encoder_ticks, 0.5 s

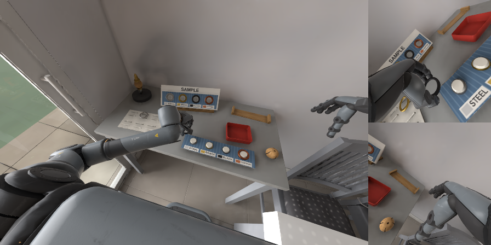R joints 38 111 -42 103 -79 47 -166, 533 -395 252, -1 1 -100, 100 -3 -1, 96, tips 17 -13 122, 29 106 123, 6 107 124, -18 107 121. L joints 19 48 -45 128 19 -75 51, 495 113 67, 0 1 -100, -97 23 1, 49, tips 17 -13 123, 26 -78 124, 6 -78 125, -13 -41 59. Torso joints 696. Base. Camera 123 20 595, 61 17 -78, 26 -96 0
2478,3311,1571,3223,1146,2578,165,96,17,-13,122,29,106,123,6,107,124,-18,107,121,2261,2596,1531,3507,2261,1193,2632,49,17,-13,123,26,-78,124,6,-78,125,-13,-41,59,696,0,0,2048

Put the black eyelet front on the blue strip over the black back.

2478,3312,1571,3222,1148,2578,163,96,17,-14,122,30,106,123,6,107,124,-18,107,121,2371,2413,1377,3435,2173,1113,2685,34,18,-19,123,26,-75,124,6,-75,124,-13,-41,59,696,0,0,2048
